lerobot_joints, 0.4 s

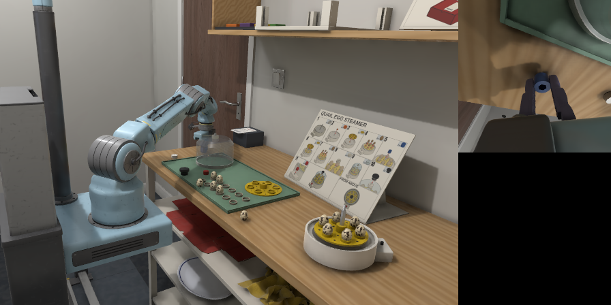R joints -30 70 29 45 -53 84 85, 600 451 24, -1 0 -100, -85 -53 1, 22. Torso joints 524. Base. Camera -208 -975 514, 53 80 -30, 84 -54 4
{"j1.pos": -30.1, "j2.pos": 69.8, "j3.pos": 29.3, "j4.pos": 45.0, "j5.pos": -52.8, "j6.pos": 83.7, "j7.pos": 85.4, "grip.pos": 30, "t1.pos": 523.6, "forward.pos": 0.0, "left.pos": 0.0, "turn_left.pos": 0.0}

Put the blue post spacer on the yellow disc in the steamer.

{"j1.pos": -30.0, "j2.pos": 63.4, "j3.pos": 28.0, "j4.pos": 44.6, "j5.pos": -52.2, "j6.pos": 91.3, "j7.pos": 80.6, "grip.pos": 24, "t1.pos": 523.7, "forward.pos": 0.0, "left.pos": -0.2, "turn_left.pos": 0.0}
